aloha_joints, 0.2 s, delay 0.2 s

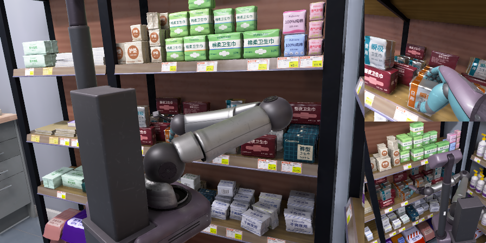R joints 28 73 90 132 -153 51 119, 397 361 961, 16 65 -75, 80 36 48, 63, tips 15 7 124, 21 85 126, 4 86 126, -13 86 121, -28 88 109. Torso joints 607. Base. Camera -391 -607 1330, 64 73 -25, 74 -67 -7
[0.497, 1.278, 1.570, 2.305, -2.675, 0.884, 2.076, 0.66, 0.015, 0.007, 0.124, 0.021, 0.085, 0.126, 0.004, 0.086, 0.126, -0.013, 0.086, 0.121, -0.028, 0.088, 0.109, 0.607, 0.000, 0.000, 0.000]

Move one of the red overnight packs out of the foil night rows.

[0.507, 1.251, 1.598, 2.301, -2.633, 0.873, 2.067, 0.66, 0.015, 0.007, 0.124, 0.021, 0.086, 0.126, 0.004, 0.086, 0.126, -0.013, 0.087, 0.121, -0.028, 0.088, 0.109, 0.607, 0.000, 0.000, 0.000]
